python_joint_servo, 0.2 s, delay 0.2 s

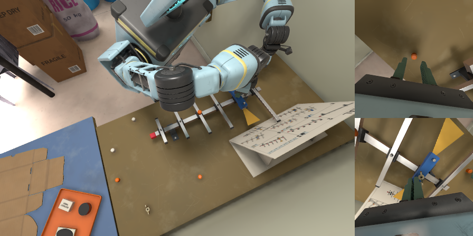R joints 149 12 -114 96 -62 72 57, 479 -18 149, 0 0 -100, -28 96 0, 3. L joints 131 50 -108 110 -86 79 69, 487 245 64, 0 0 -100, 17 -99 0, 36. Torso joints 361. Base. Camera 539 -465 779, -31 28 -91, 80 59 -9
right.servo_j([2.600, 0.211, -1.990, 1.674, -1.089, 1.250, 0.998])
right.gripper.move(0.003)
left.servo_j([2.294, 0.874, -1.877, 1.928, -1.507, 1.377, 1.201])
left.gripper.move(0.036)
torso.move(0.361)
base.move(0.000, 0.000, 0.000)

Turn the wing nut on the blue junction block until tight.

right.servo_j([2.587, 0.212, -1.990, 1.676, -1.101, 1.246, 0.968])
right.gripper.move(0.000)
